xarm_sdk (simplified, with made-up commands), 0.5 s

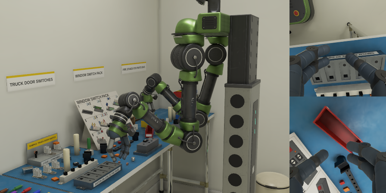R 484 -141 118, -4 5 -100, -94 33 5, 30, tips 0 -25 146, 12 23 146, -12 23 147. L 277 495 96, 0 0 -100, 21 98 0, 26, tips 0 22 146, 12 -21 147, -12 -21 146. Base. Camera -423 1545 545, 47 -87 -16, -88 -48 -1
right.set_servo_cartesian([483.9, -141.1, 117.7, 176.9, 2.1, -109.3])
right.set_gripper_position(205)
right.move_thumb(0.0, -24.6, 145.5)
right.move_index(11.5, 23.0, 146.5)
right.move_middle(-11.5, 22.9, 146.7)
left.set_servo_cartesian([276.6, 494.8, 96.3, -179.9, 0.2, 168.1])
left.set_gripper_position(174)
left.move_thumb(0.0, 21.8, 145.5)
left.move_index(11.5, -21.2, 146.5)
left.move_middle(-11.5, -21.0, 146.4)
base.move(0.0, 0.0, 0.0)

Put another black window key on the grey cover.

right.set_servo_cartesian([550.7, -257.7, 132.4, 177.3, 1.6, -130.0])
right.set_gripper_position(206)
right.move_thumb(0.0, -25.3, 145.8)
right.move_index(11.5, 23.1, 146.4)
right.move_middle(-11.5, 23.0, 146.6)
left.set_servo_cartesian([276.6, 494.6, 96.4, -179.9, 0.2, 168.1])
left.set_gripper_position(178)
left.move_thumb(0.0, 22.1, 145.6)
left.move_index(11.5, -21.5, 146.7)
left.move_middle(-11.5, -21.3, 146.5)
base.move(0.0, 0.1, 0.0)
